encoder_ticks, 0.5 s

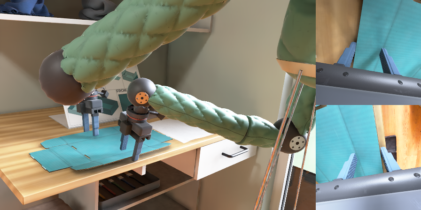R joints 10 -2 -47 100 -4 -101 143, 567 157 822, 21 -2 -98, -97 12 -21, 55. L joints 48 26 -66 76 59 -91 -53, 801 129 818, -16 2 -99, -98 12 16, 55. Torso joints 885. Base. Camera -84 812 1221, 62 -74 -25, -75 -65 7
2162,2030,1518,3191,2003,902,3670,55,2593,2341,1295,2914,2715,1018,1448,55,885,0,0,2048

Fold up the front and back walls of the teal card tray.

2166,2028,1522,3190,2005,900,3666,55,2596,2340,1298,2913,2731,994,1447,55,885,0,0,2048
